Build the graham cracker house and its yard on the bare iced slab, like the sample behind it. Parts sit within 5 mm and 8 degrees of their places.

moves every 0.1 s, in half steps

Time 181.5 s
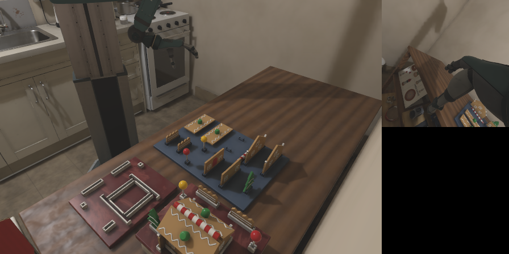C538 R492609519548588505588452500096t515488623i524605624m506606625e479496515

hold
hold
Ri501500500
Ri502500500m501500500
Rm502500500
Rm502500500
hold
Ri501500500
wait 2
R500502500
R500508500e500508500
R500518500e500518500
R500526500e500526500
R500532500e500532500
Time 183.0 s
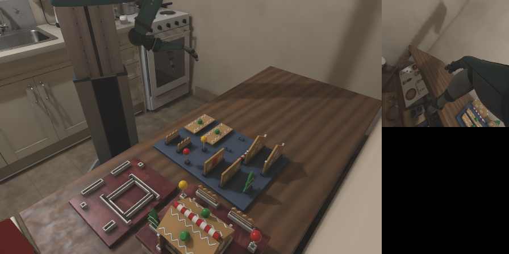C538 R492613519548588505588452500096t515488623i524605624m506606625e479500515

R500538500e500540500
R498546499e500548500
R498548499e500550500
R500544500e500546500
R500540500e500540500
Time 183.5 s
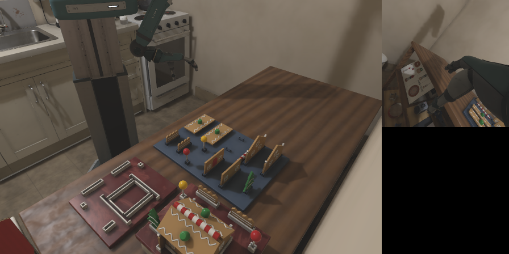C538 R492625519548588505588452500096t515488623i524605624m506606625e479512515

R500536500e500536500
R500534500e500534500
R500534500e500534500
R500532500e500532500
R500530500e500530500
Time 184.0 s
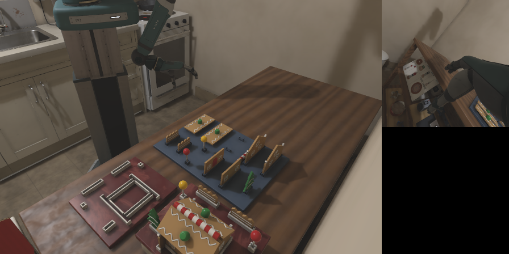C538 R492634519548588505588452500096t515488623i524605624m506606625e479522515

R498530499e500530500
R498530499e500530500
R500528500e501530498
R500526500e501526498
R500524500e501524498
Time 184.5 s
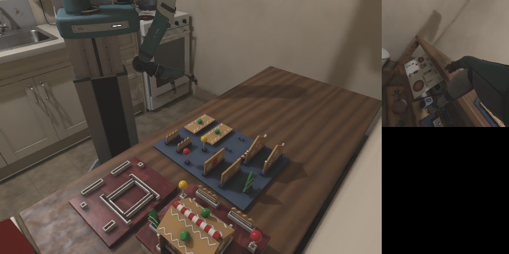C538 R492643519548588505588452500096t515488623i524605624m506606625e479530515

R500522500e501522498
R500522500e501522498
R498522499e501524498
R498522499e501524498
R500522500e502522501
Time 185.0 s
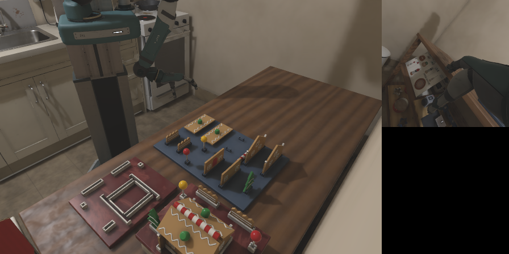C538 R492649519548588505588452500096t515488623i524605624m506606625e479536515

R500522500e502522501
R500520500e502522501
R500520500e502522501
R500522500e502522501
R500522500e500522500
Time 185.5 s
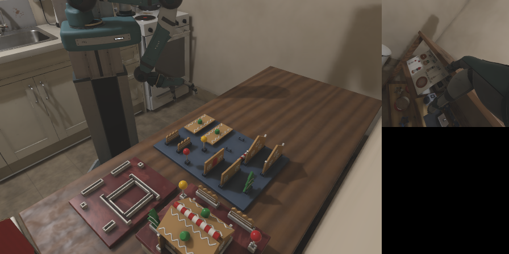C538 R492655519548588505588452500096t515488623i524605624m506606625e479542515

R500520500e500522500
R500520500e501522498
R498520499e501522498
R498520499e501522498
R500520500e502520501
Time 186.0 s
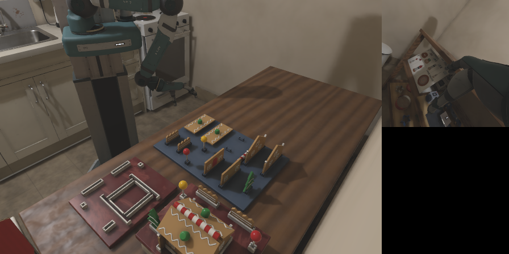C538 R492661519548588505588452500096t515488623i524605624m506606625e479548515

R500520500e502520501
R500522500e502522501
R500524500e502524501
R500522500e502524501
R500522500e502522501
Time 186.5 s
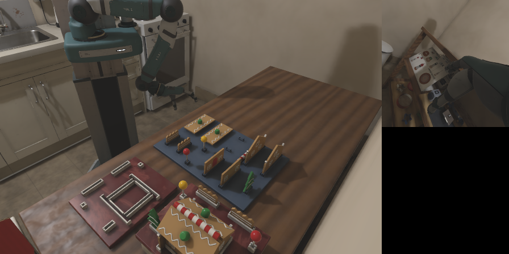C538 R492667519548588505588452500096t515488623i524605624m506606625e479554515

R500522500e501522498
R500520500e501522498
R500518500e501520498
R500518500e501520498
R498520499e501522498
